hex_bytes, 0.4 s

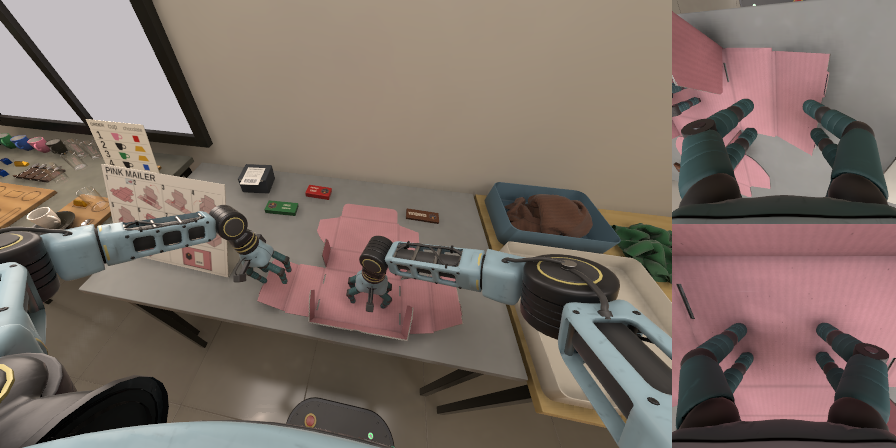R 96 668 301, 0 100 0, -99 0 17, 72, tips 19 -46 131, 19 42 131, -19 46 131, -19 -45 131. L -178 605 339, 29 95 -6, -94 30 17, 50, tips 19 27 130, 19 -39 131, -19 -39 131, -19 40 131. Base. Camera 1484, 0 75 66, 100 0 0

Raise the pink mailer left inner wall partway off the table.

8008008008008008004B78008008008008008008008008008008008007F48EA93098A7EE8036FF8008C380C800800800800800800800800800800800800
